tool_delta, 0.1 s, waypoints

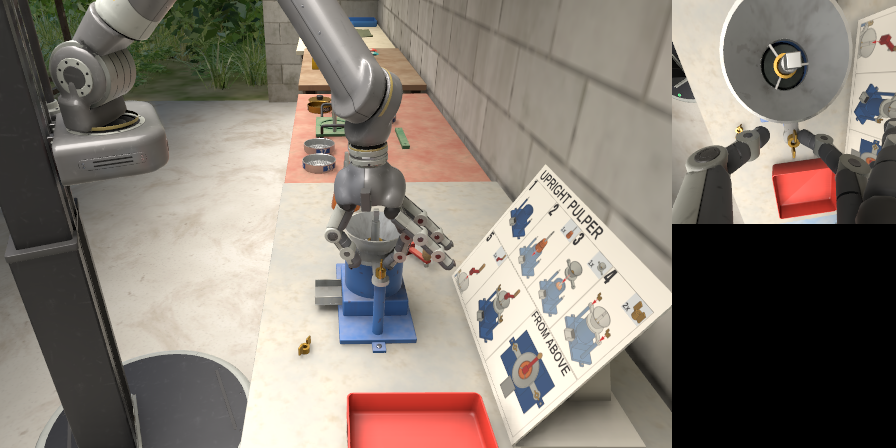R 63 459 714, 7 100 -1, 99 -7 -15, 37, tips 0 -31 176, 30 125 157, 0 29 178, -30 125 157. Camera 623, 0 48 88, 100 0 0

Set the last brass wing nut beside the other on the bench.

R474516499500500501491t500505500i500499501m500495500r500499501
